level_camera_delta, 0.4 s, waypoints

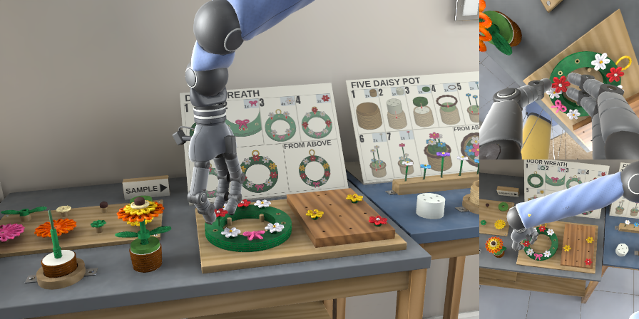R -62 354 797, 1 100 1, 52 -1 86, 28, tips 0 -25 176, 15 25 178, -15 25 177. Camera 442, -1 30 95, 100 5 0

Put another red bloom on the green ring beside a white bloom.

R497502502500501500485t500513496i500489497m500490497
